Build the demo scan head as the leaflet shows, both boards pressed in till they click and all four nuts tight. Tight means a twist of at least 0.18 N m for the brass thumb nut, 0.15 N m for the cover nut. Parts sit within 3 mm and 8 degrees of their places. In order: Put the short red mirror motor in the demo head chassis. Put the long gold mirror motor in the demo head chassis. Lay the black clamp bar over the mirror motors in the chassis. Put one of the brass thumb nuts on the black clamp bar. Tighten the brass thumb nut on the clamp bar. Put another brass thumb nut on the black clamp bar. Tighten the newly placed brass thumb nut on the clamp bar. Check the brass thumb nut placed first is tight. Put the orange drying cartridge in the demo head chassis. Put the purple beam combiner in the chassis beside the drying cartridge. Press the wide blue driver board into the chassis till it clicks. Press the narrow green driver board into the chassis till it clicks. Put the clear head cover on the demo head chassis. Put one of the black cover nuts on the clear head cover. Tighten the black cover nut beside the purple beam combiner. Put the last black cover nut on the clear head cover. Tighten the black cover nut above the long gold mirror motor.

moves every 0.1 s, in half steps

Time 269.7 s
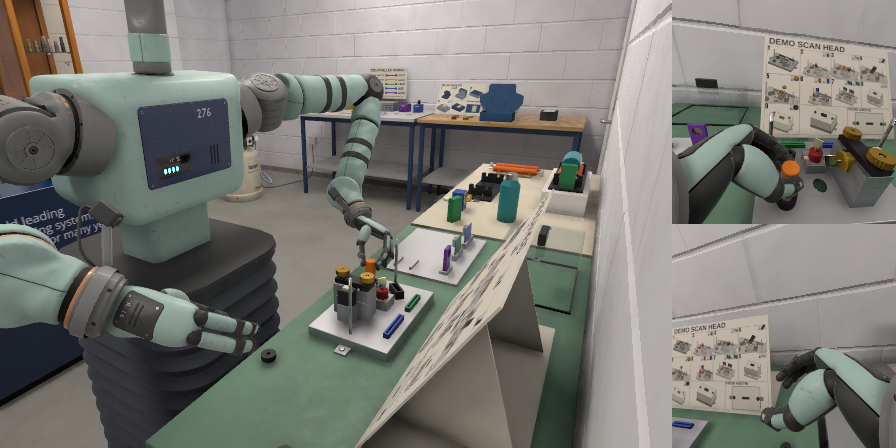C521 R473567344554557562575501434036t513515604i520563605m506563605e358544327 L518601449478565427404500529017t513477604i517448605m503447605e520520535

hold
hold
hold
hold
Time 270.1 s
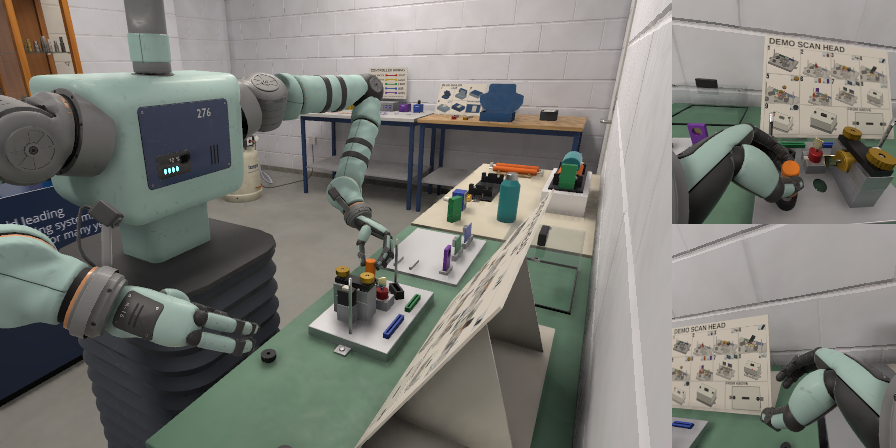C521 R473567344554557562575501434036t513515604i520563605m506563605e358544327 L518601449478565427404500529017t513477604i517448605m503448605e520520535

hold
hold
hold
hold
hold
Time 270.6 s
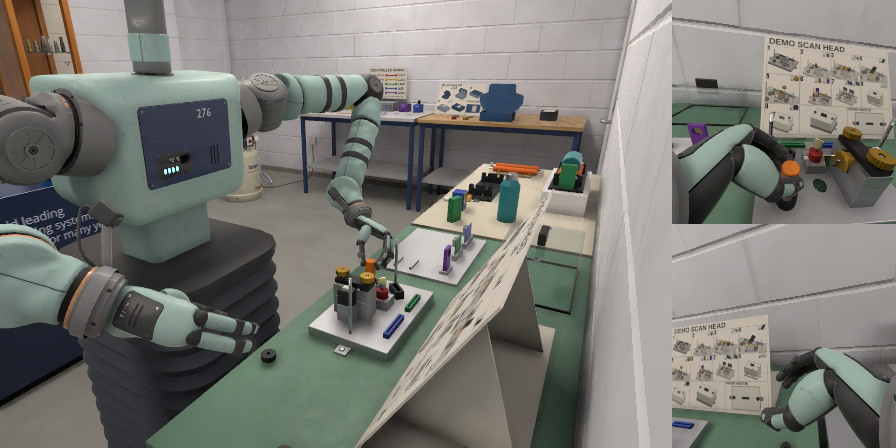C521 R473567344554557562575501434036t513515604i520563605m506563605e358544327 L518601449478565427404500529017t513477604i517448605m503448605e520520535

hold
hold
Lt500489497m501504498
hold
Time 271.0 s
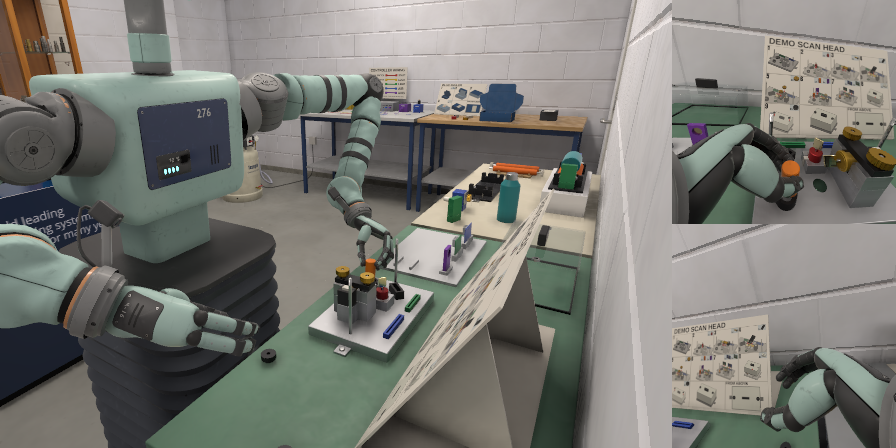C521 R473567344554557562575501434036t513515604i520563605m506563605e358544327 L518601449478565427404500529016t513477604i517448605m503448605e520520535

hold
L498500501501500497500
L496502501502500495500
L496504501502500495500
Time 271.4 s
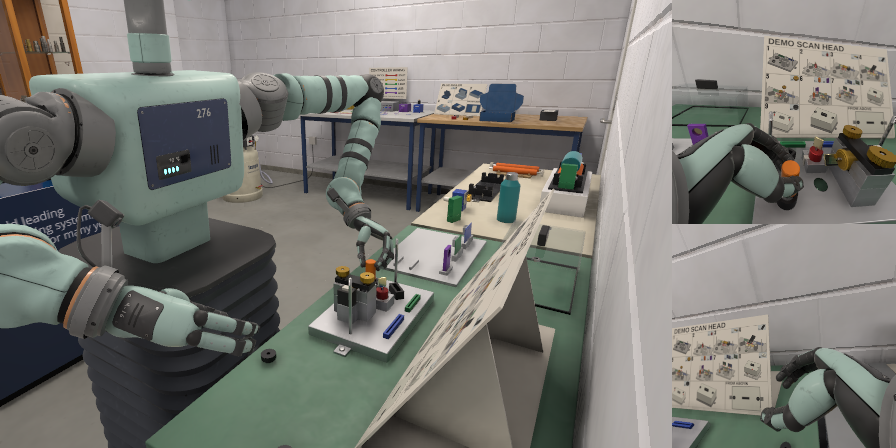C521 R473567344554557562575501434036t513515604i520563605m506563605e358544327 L518601449479566427404501529017t513477604i517448605m504447605e520521535

L499504503
L500502500
hold
L499498503
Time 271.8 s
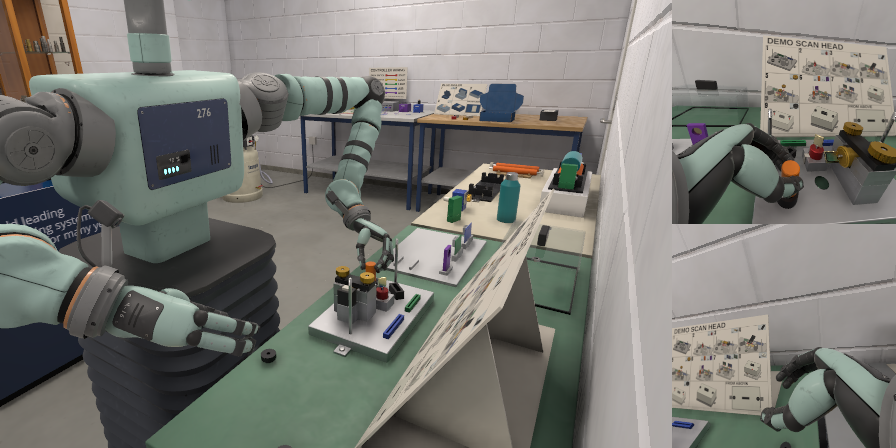C521 R473567344554557562575501434036t513515604i520563605m506563605e358544327 L518602449480566428404502529017t513477604i517448605m504447605e521522534

L500500504
hold
L496498501
hold
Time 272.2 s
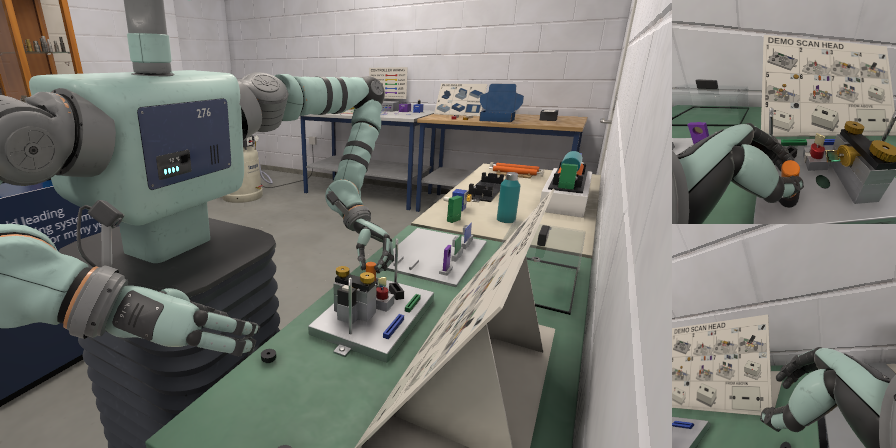C521 R473567344554557562575501434036t513515604i520563605m506563605e358544327 L518603450480566428404502529017t513477604i517448605m504447605e521522534

L496498500
L497500499
L498500501
L499500503
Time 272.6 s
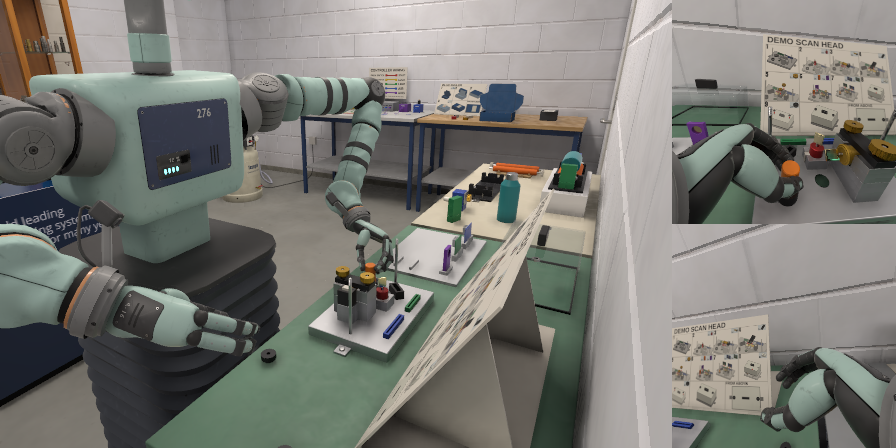C521 R473567344554557562575501434036t513515604i520563605m506563605e358544327 L518603449480566428404502529017t513476604i517448605m504447605e521522534

L499500503
hold
L498498501
hold
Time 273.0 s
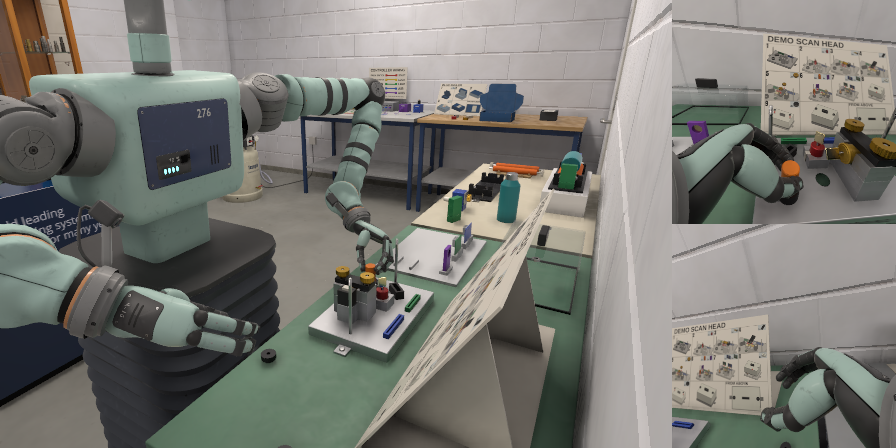C521 R473567344554557562575501434036t513515604i520563605m506563605e358544327 L518604450480566428404502529017t513476604i517448605m504447605e521523534

hold
hold
L498506501
L498512501
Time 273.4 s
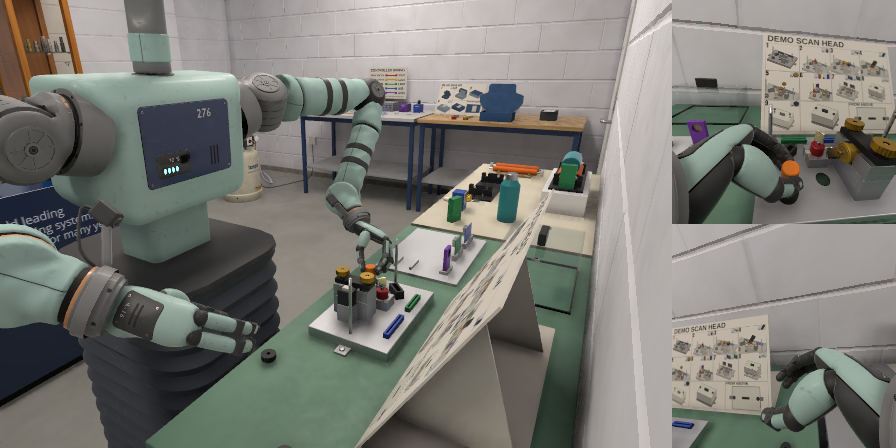C521 R473567344554557562575501434036t513515604i520563605m506563605e358544327 L518605450480566428404502529017t513476604i517448605m504447605e521523534

L498508501
hold
hold
hold
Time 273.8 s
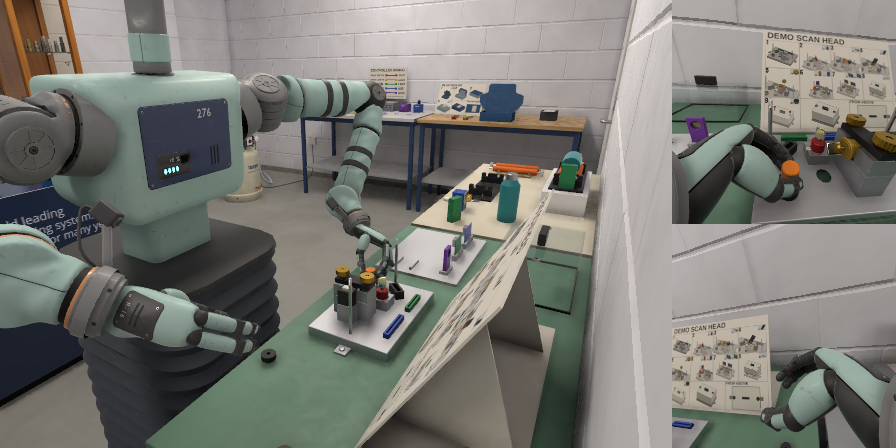C521 R473567344554557562575501434036t513515604i520563605m506563605e358544327 L518606450480566428404502529017t513476604i517448605m504447605e522524533

hold
Lt500491498i500504499m500503499
Lt500497500i500502500m500501500
Lt500501500i500499500m500499500
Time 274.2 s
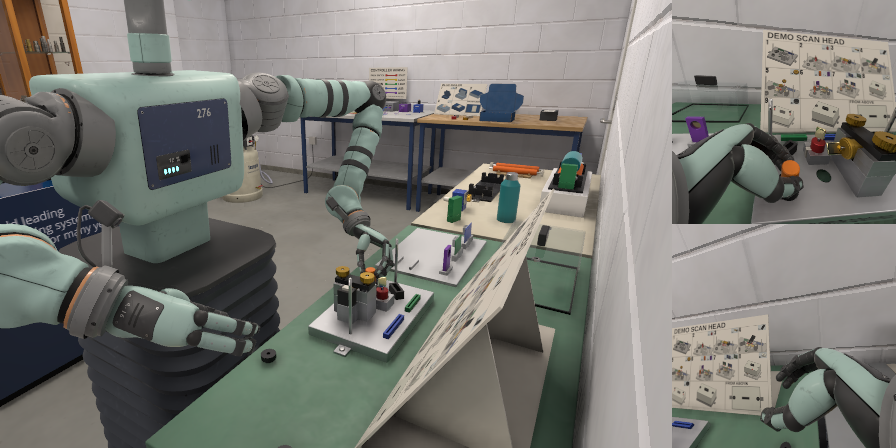C521 R473567344554557562575501434036t513515604i520563605m506563605e358544327 L518606450480566428404502529017t513477604i518447605m504447605e522524533

Lt500501500i500499500m500499500
Lt500502500i500498500m500498500
Lt500502500i500498500m500498500
Lt500505500i500494500m500494500
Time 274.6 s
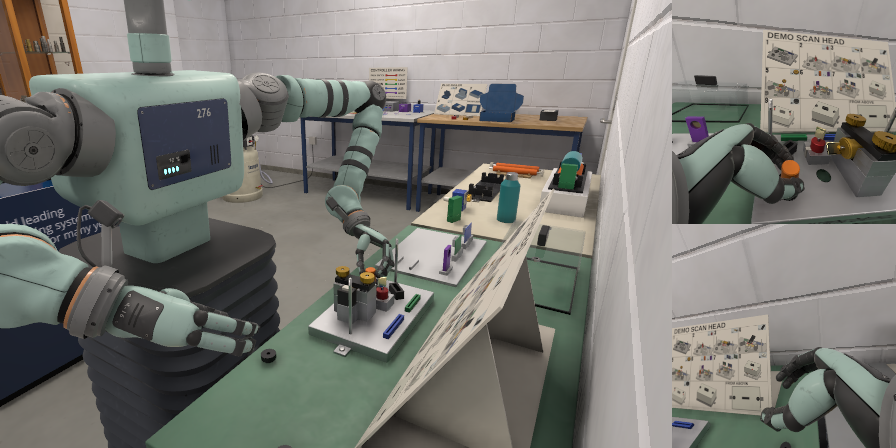C521 R473567344554557562575501434036t513515604i520563605m506563605e358544327 L518606450480566428404502529022t513479605i518445605m504445605e522524533

Lt500504500
hold
Li500498500
hold
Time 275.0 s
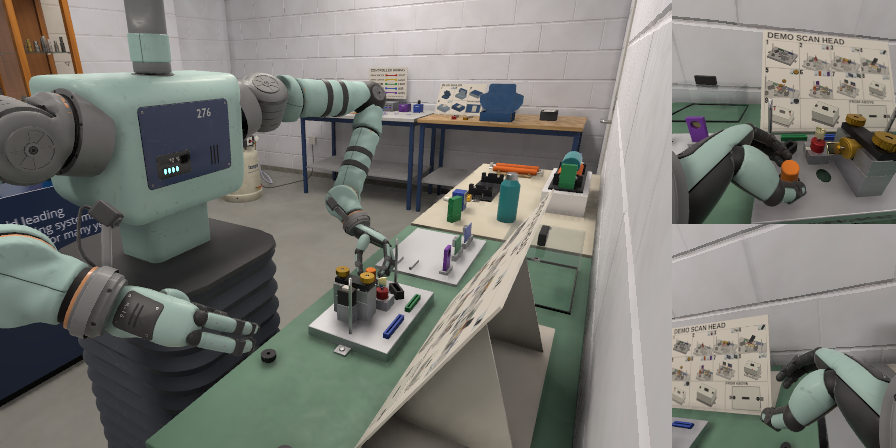C521 R473567344554557562575501434036t513515604i520563605m506563605e358544327 L518606450480566428404502529031t513483605i518440605m504439605e522525533

Li500499500
hold
hold
hold
hold
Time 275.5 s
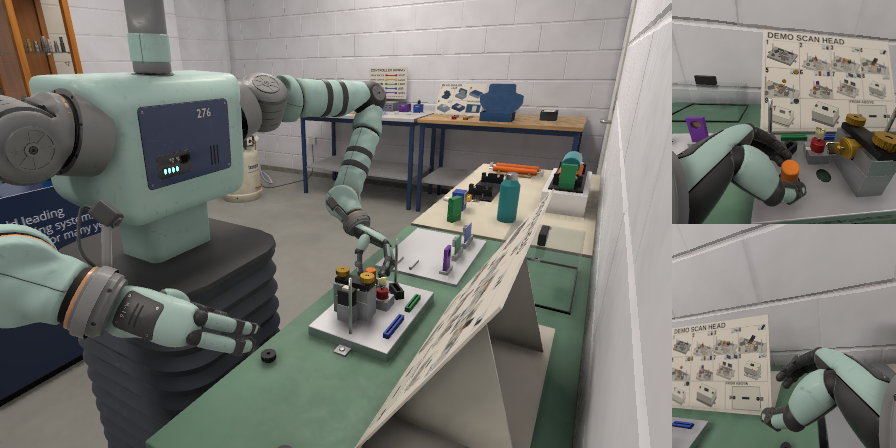C521 R473567344554557562575501434036t513515604i520563605m506563605e358544327 L518606450480566428404502529031t513483605i518439605m504439605e522525533

hold
hold
hold
L500484506
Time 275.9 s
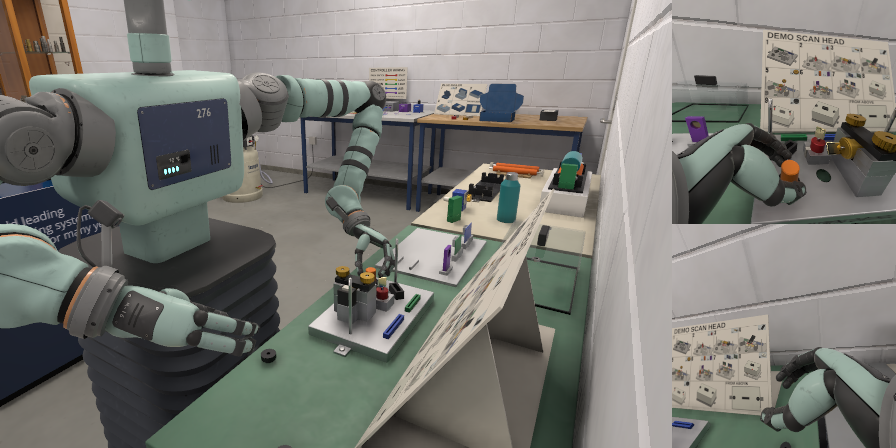C521 R473567344554557562575501434036t513515604i520563605m506563605e358544327 L518606450480566428404502529031t513483605i518439605m504439605e522525533

L503470514
L503452518
L503438520
L504424516
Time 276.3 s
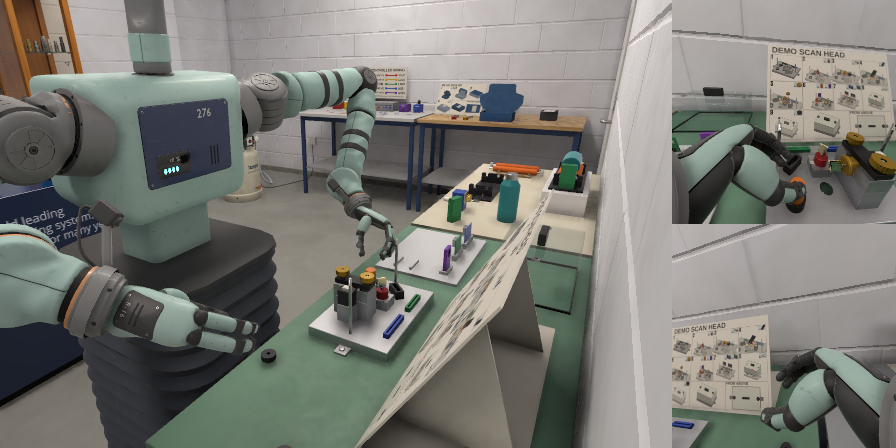C521 R473567344554557562575501434036t513515604i520563605m506563605e358544327 L519595454480567428404502528031t513483605i518439605m504439605e516516539

L501420508e457438533
L498438501498500501500e481444505
L500464500e503454484
R500498500 L503484501e506472487
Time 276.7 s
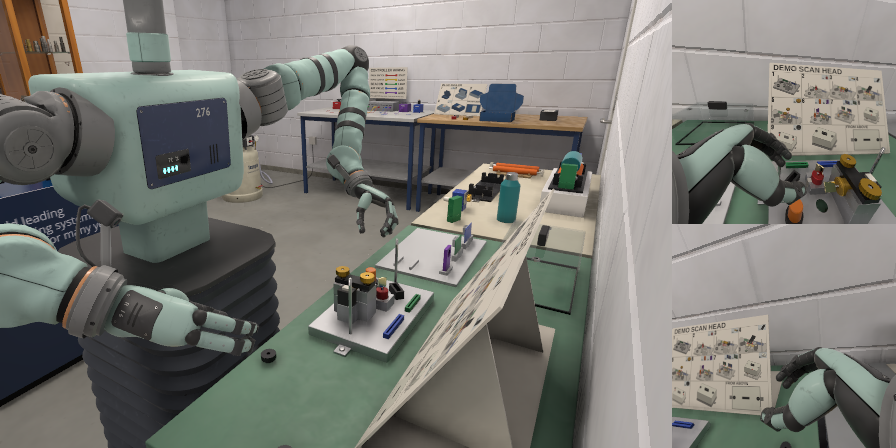C521 R473567344554557562575500434036t513515604i520563605m506563605e358544327 L519583454480566428404502528031t513483605i518439605m504439605e511503542

hold
hold
L498496501
hold
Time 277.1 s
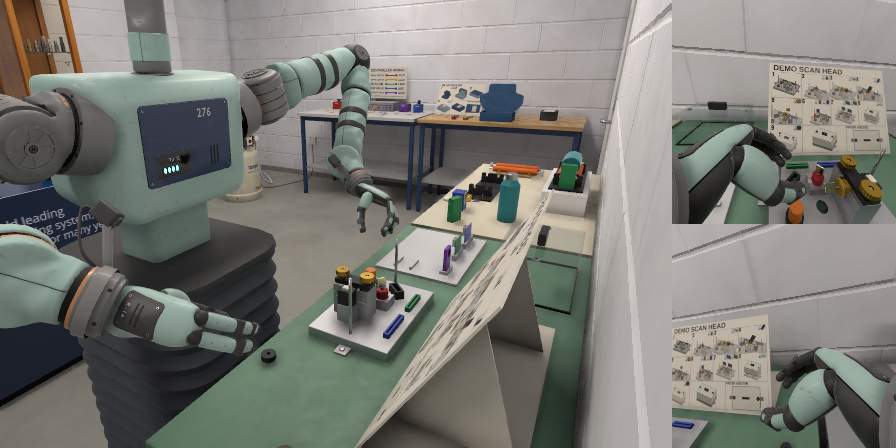C521 R473567344554557562575501434036t513515604i520563605m506563605e358544327 L519583454480566428404502528031t513483605i518439605m504439605e512502541

L498496501
hold
hold
hold
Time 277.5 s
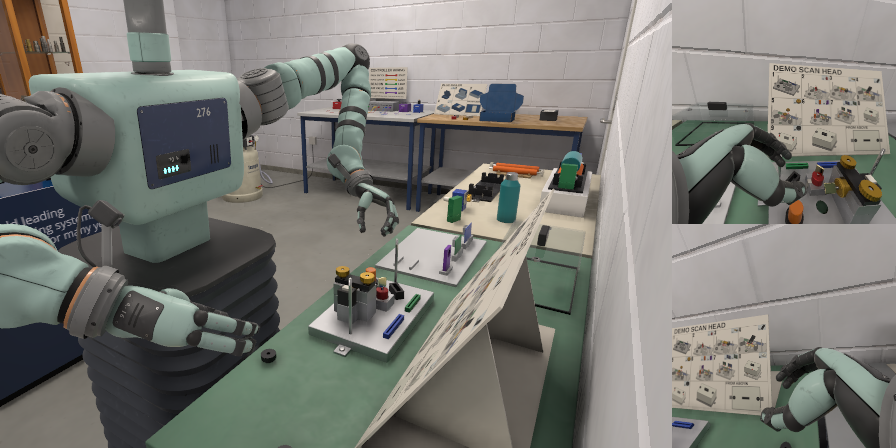C521 R473567344554557562575501434036t513515604i520563605m506563605e358544327 L519583454480566428404502528031t513483605i518439605m504439605e512502541

hold
hold
hold
hold
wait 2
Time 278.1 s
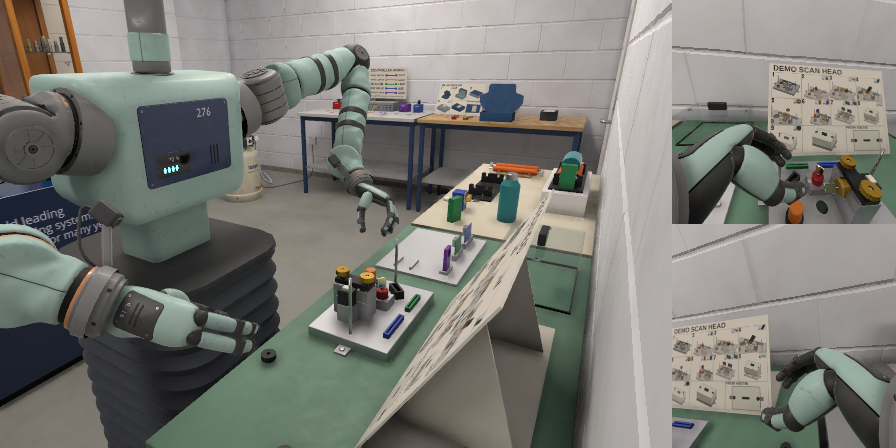C521 R473567344554557562575501434036t513515604i520563605m506563605e358544327 L519583454480566428404502528031t513483605i518439605m504439605e512502541

hold
hold
hold
hold
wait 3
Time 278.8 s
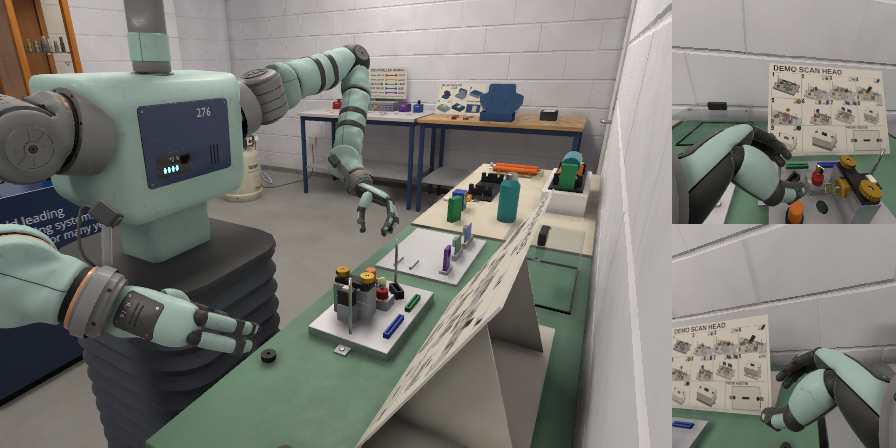C521 R473567344554557562575501434036t513515604i520563605m506563605e358544327 L519583454480566428404502528031t513483605i518439605m504439605e512502541

hold
hold
hold
hold
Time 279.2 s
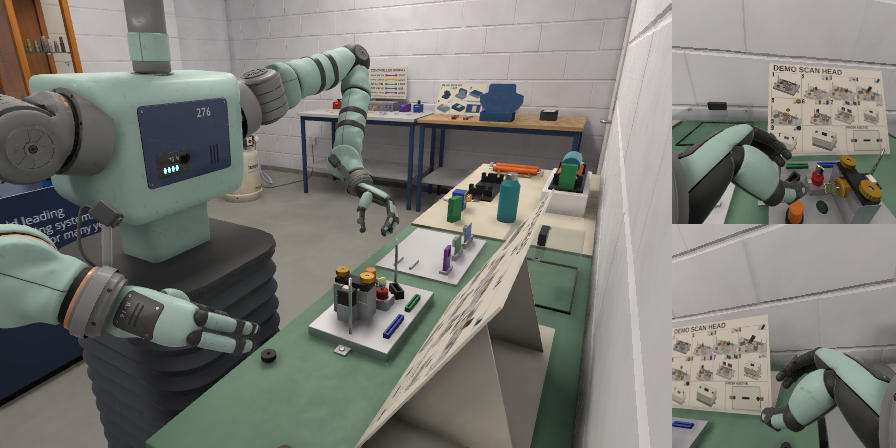C521 R473567344554557562575501434036t513515604i520563605m506563605e358544327 L519583454480566428404502528031t513483605i518439605m504439605e512502541

hold
hold
hold
hold
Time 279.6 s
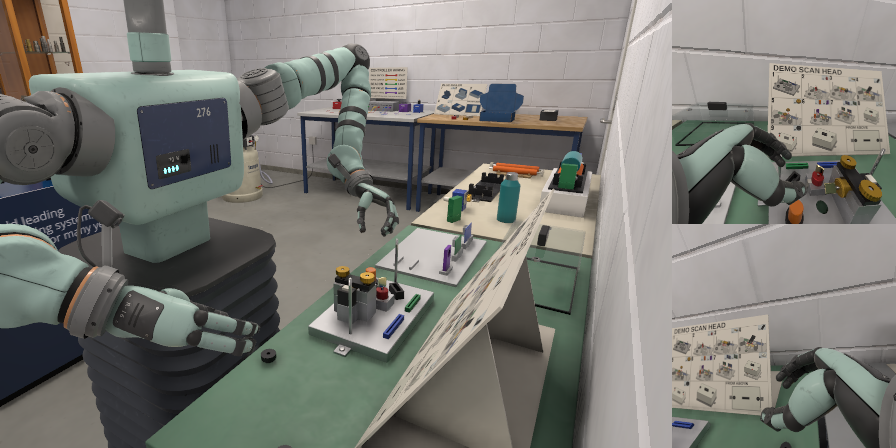C521 R473567344554557562575501434036t513515604i520563605m506563605e358544327 L519583454480566428404502528031t513483605i518439605m504439605e512502541

hold
hold
hold
hold
